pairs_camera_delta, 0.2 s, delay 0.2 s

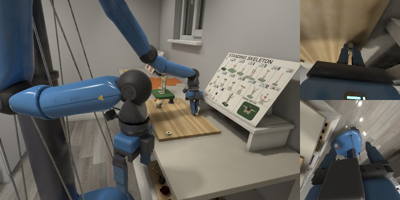R -39 183 442, -3 94 35, -49 29 -82, 94. L 273 71 1046, 7 100 3, 97 -7 24, 17. Base. Camera 466, 2 -94 -35

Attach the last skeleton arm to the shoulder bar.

R: position x=+0 y=+0 z=+0 | L: position x=+1 y=-28 z=-6 rotation rx=+0.1 ry=-2.0 rz=-0.2 grip=-17 | base forward=+0 left=+0 turn_left=+0.0
